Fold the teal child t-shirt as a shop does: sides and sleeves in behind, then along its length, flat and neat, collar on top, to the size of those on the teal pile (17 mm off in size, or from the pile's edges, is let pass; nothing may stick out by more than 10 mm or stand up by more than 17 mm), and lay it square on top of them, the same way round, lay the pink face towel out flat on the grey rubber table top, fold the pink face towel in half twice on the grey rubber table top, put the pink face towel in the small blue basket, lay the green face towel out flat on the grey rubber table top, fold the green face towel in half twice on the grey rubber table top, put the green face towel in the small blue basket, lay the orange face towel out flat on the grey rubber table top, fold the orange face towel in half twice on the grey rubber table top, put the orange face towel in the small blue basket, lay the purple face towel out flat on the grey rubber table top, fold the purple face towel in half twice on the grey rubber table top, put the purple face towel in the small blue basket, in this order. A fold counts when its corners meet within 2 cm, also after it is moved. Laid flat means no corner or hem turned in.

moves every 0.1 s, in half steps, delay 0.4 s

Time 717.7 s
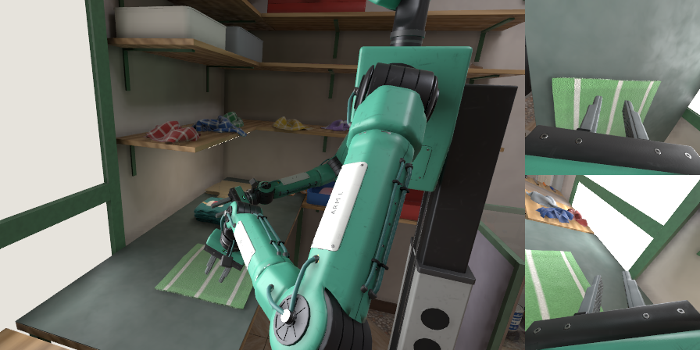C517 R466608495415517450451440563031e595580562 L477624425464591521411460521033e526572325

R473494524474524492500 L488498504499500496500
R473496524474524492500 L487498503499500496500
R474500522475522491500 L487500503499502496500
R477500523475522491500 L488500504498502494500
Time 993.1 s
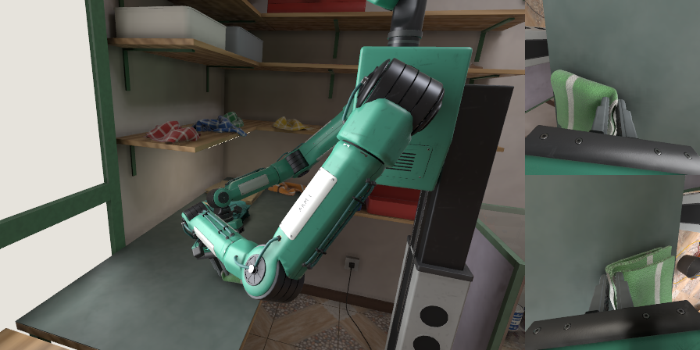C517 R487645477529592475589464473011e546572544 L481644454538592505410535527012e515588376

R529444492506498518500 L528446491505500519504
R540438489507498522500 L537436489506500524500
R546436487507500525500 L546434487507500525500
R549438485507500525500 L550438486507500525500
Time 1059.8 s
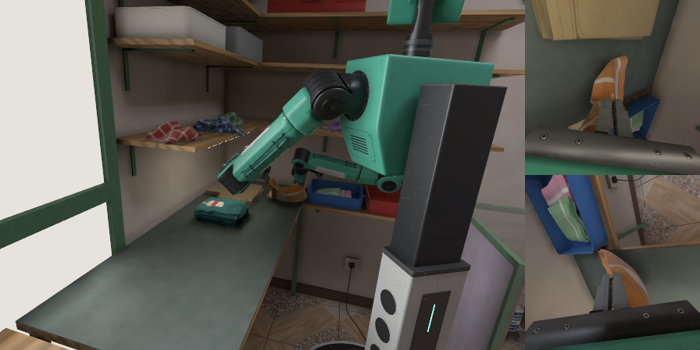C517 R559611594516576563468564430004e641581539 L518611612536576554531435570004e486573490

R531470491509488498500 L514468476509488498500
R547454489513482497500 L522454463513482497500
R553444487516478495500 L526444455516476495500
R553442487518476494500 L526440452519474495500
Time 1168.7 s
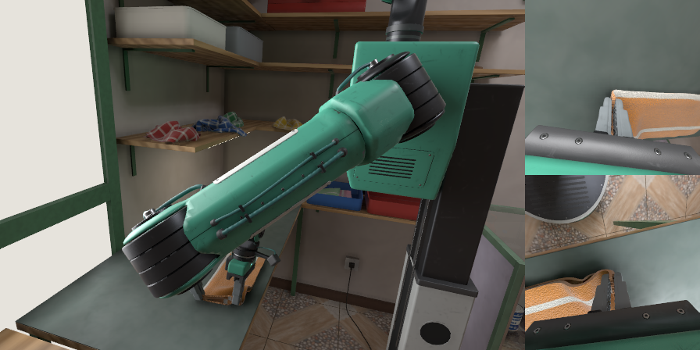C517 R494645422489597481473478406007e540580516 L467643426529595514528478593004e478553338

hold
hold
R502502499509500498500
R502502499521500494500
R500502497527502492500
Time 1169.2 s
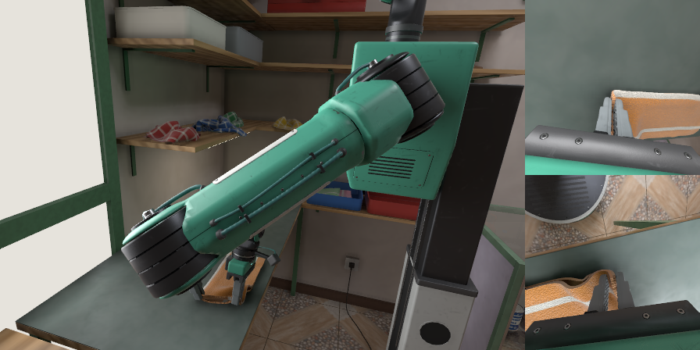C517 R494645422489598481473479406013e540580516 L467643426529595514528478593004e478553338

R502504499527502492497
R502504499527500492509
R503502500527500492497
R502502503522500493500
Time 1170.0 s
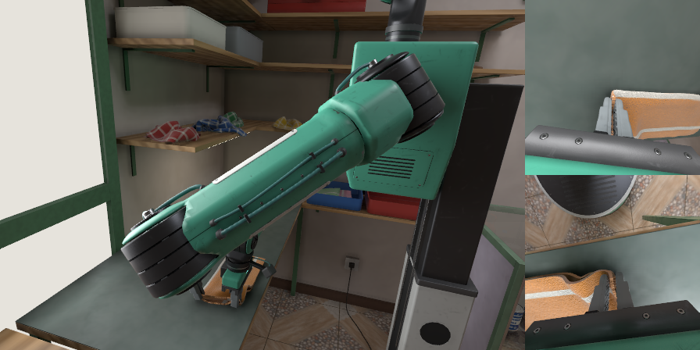C517 R494646422498599511471510405007e532577502 L467643426529595514528478593004e478553338

R502502503500500500497
hold
hold
hold
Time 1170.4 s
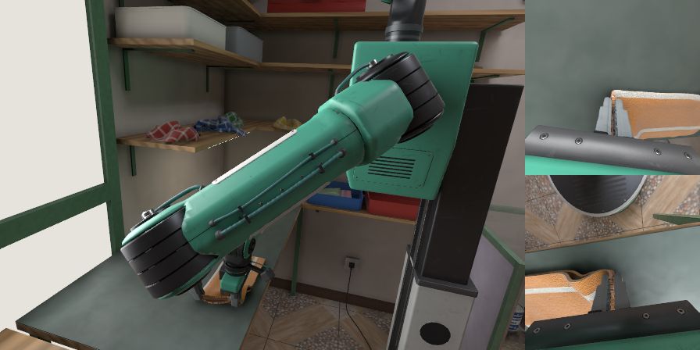C517 R494646422500598518472517406006e530576497 L467643426529595514528478593004e478553338

hold
R502500503500500500504
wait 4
R502488499498500504500e493494508 L503488500494500505500
R502472496493500508500e494492518 L504474505489500511500
R501458494489498511500 L504460512484498515500
R499450496485498514500 L505452516479498516500
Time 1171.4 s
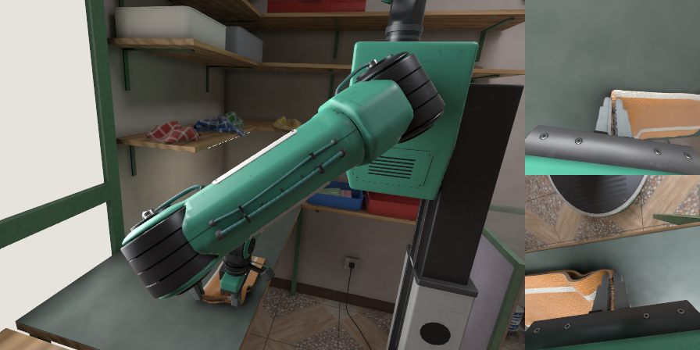C517 R494646422500598518472517405005e530576497 L467643426529595514528478593004e478553338

R503448508483500514500 L510452523478500514500
R509450521481500515500 L511452530477500510500
R511456534480500513500 L511454537476500508500
R512460541479500512500e524492580 L512458541478500507500
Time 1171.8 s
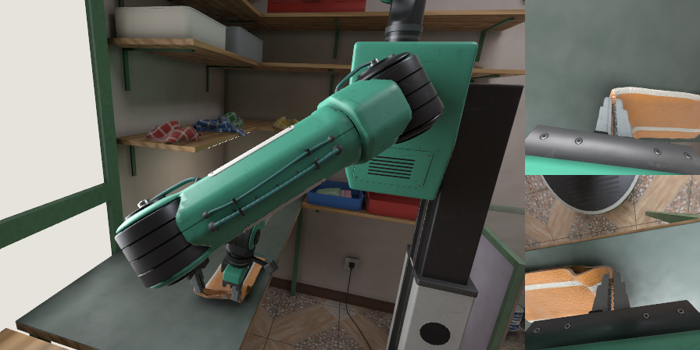C517 R494639421494599512472509404005e530575501 L467637427520598505528489595004e476550339

R516464546480500510500 L514464545479500506500
R514468545481500508500 L514468545479500506500
R513476536484500505500 L514476537484500505500
R510486525490500503500 L510484525488500504500
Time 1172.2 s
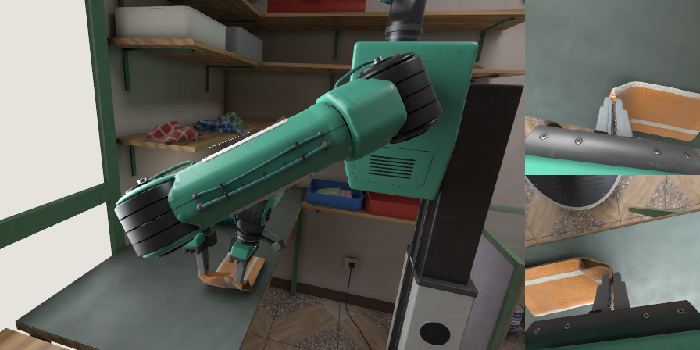C517 R495629426484599497472493404005e533575514 L469627434512599488528508596004e471546350

R506494511 L506492511
hold
R502498499500500500500
L502500499
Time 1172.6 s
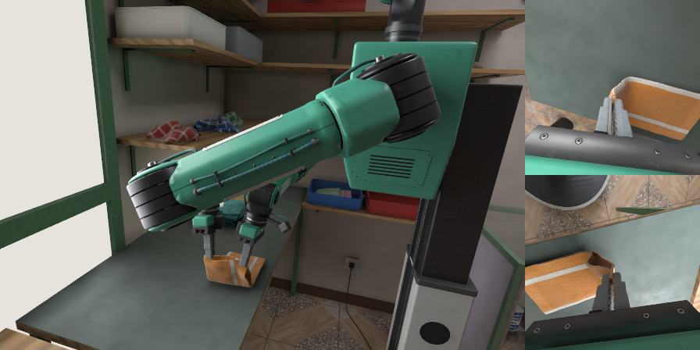C517 R498623435479596484472479406005e540573530 L472621442509597475528522594004e468545365

hold
hold
hold
L502500499
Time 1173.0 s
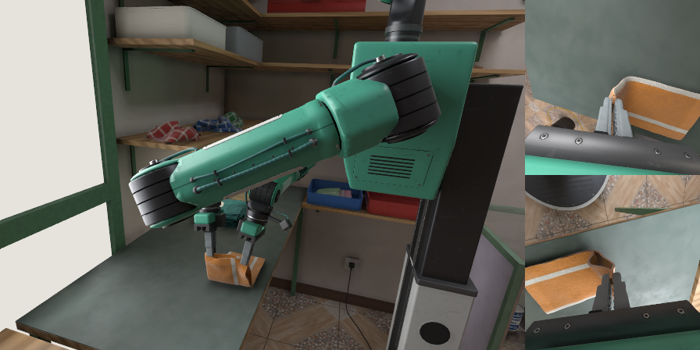C517 R498623436479596484472478406005e542573533 L472621443508596474528523593004e467545368

hold
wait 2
R502498499498500501500 B500496500
B500483500
B501468500
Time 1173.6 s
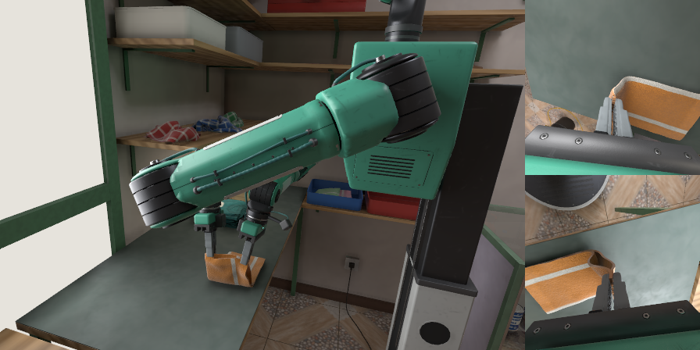C517 R498623436479596484472478407005e542573533 L472621443508596474528523593004e467545368

L506498511497500500500 B501457500
B501456500
B501463500
B501478500
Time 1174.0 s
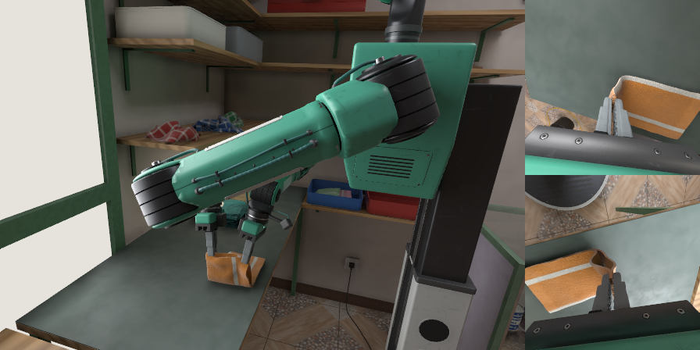C517 R499623439478596484472478406005e543573536 L473621446509596475528522594004e468545371

hold
hold
hold
hold
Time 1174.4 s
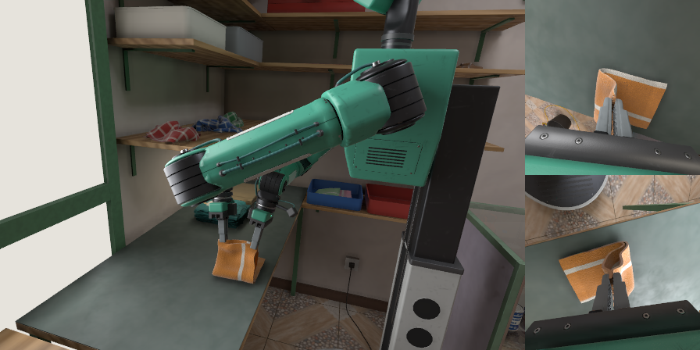C517 R505622459478596482472476407005e548573553 L479621466508596473528524593004e474545388

hold
hold
hold
hold
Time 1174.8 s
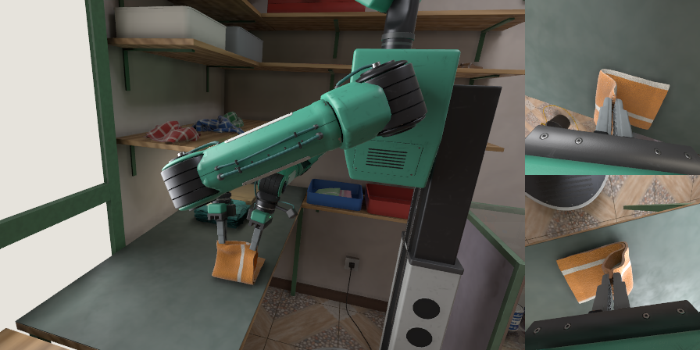C517 R504623456478596483472478406005e548573554 L478621463509596474528523593004e474545389

hold
hold
hold
R504498505492500503500 L504498505492500503500
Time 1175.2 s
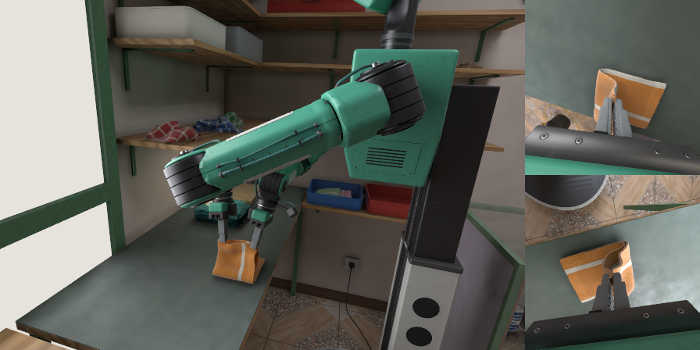C517 R505623458478596483472477407005e549573555 L479621465509596473528523593004e474545390

R503498508484500505500 L505498509484500505500
R504500515476500506500 L505500516478500507500
R508502519471500508500 L506502521472500509500
R507506522467500510500 L508504524469500509500
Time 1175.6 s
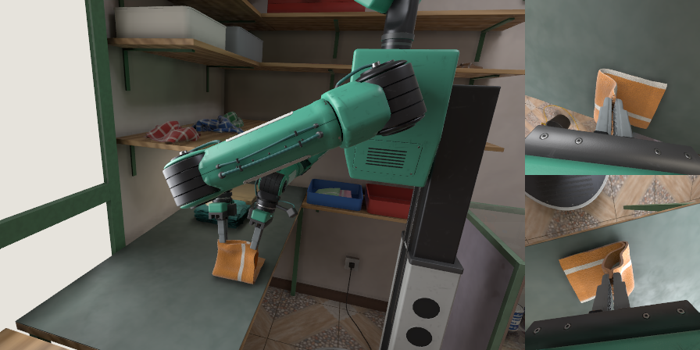C517 R505623458478596482473477407005e548573555 L479621465509596473528524593004e474545390

R508508524469500512500 L510504525467500510500e514492596
R508508524470500511500 L510508525467502510500e517482603
R510510525469500509500 L509510528472502509504e523482601
R512522531475500507500 L511522530479500509500e530492591
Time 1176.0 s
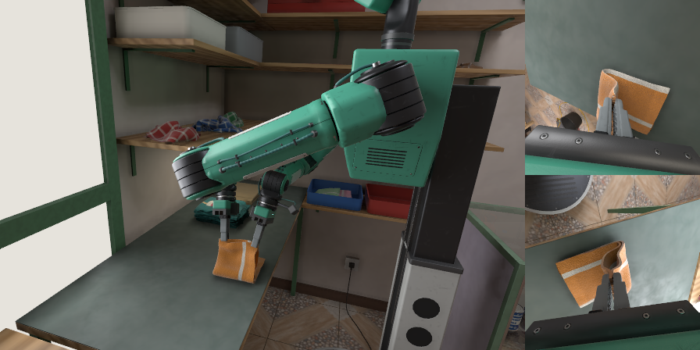C517 R505623461473590465474458413005e558573563 L479622468504590456526542587004e475545402

R511532534485500504500 L510532533486500505500e538510575
R508532527492500503500 L509532528492500503500e537520555
R506526518495500504500 L508524519497500502500
R505514506 L505514506
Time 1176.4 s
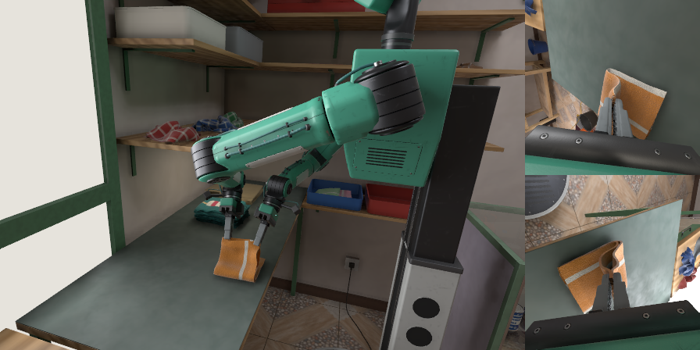C517 R507626467468578446477438425005e572572574 L481624475498577437523562575004e479543423

hold
L500498497500500500500
R502498499
L502498499
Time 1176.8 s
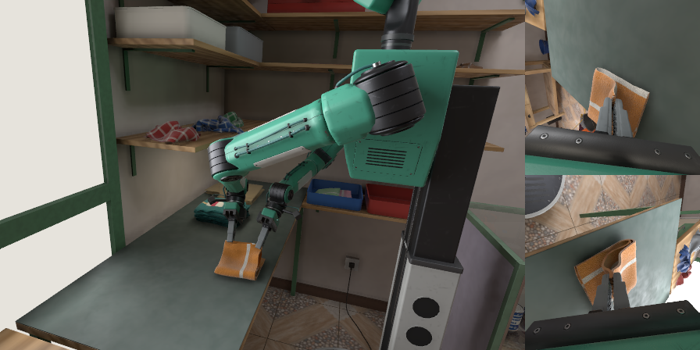C517 R508632473466573441479433429005e579571579 L482630480496573432521567571004e486546436

hold
hold
R501498494 L501498494
hold
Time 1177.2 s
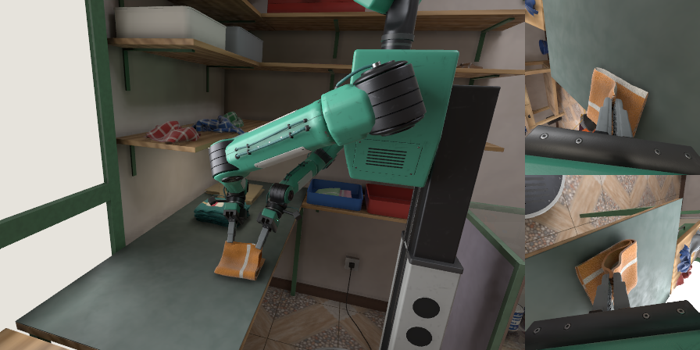C517 R509632473466573441479433429005e579571579 L483631481496573432521567571004e486546437

hold
hold
R504504499494498499500 L503504500
R506510501490496500500 L504510502
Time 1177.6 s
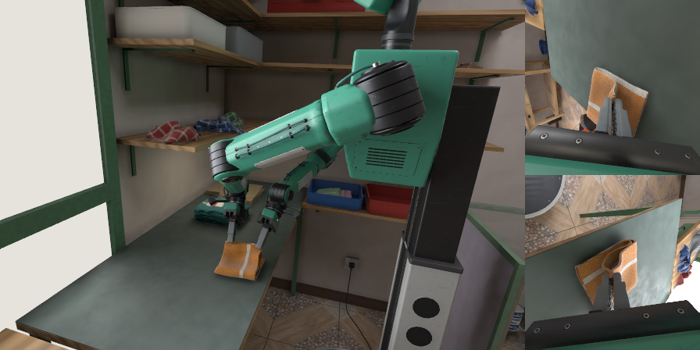C517 R509632473466573441479433429005e579571579 L483631480496573432521567571004e486546436

R504516505487496500500 L505516504
R505520506484496499500e484476515 L504518505
R505522504482494499500e469468516 L505520504
R506522501482494499500e454464513 L505518504
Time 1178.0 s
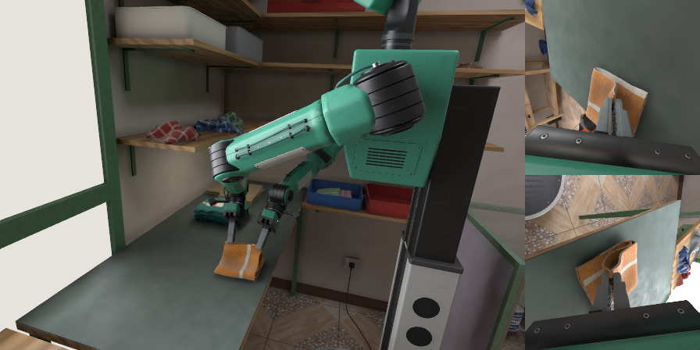C517 R509633473467572439479431430005e579570580 L483632481496573432521567571004e487546437

R504516499484494499500 L503514500
R500512500 L502508499
R500506500497498500500 L503504498
hold
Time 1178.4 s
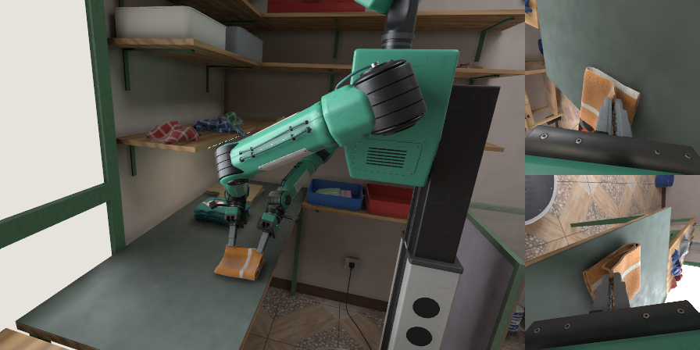C517 R510638474469564430482423438005e576566582 L484636482497573432521567571004e490549439

hold
hold
hold
hold
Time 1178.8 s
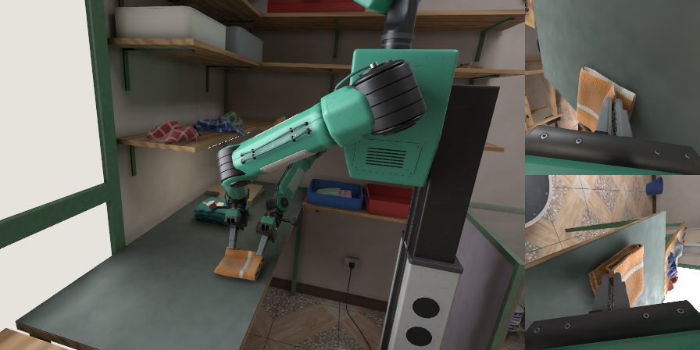C517 R510641475471560425483420443005e568560584 L484638482496573432521567571004e491550440

hold
R502496493
hold
hold
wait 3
